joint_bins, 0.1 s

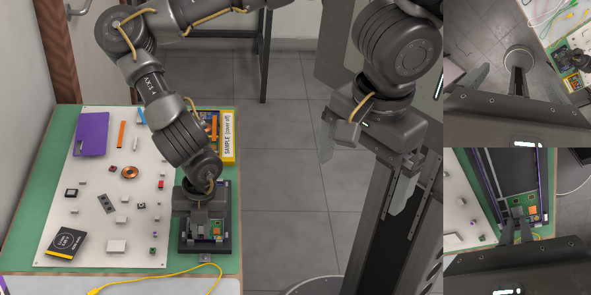R joints 71 31 -111 112 -66 -26 118, 385 -210 32, 0 0 -100, -77 64 0, 14. L joints 129 21 -93 129 -74 35 -157, 368 121 445, 0 0 -100, 0 -100 0, 110. Torso joints 865. Base. Camera 840 398 957, -48 -57 -67, -77 63 1

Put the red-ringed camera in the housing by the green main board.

130 130 128 131 127 129 125 55 128 128 128 128 128 128 128 255 128 128 128 128
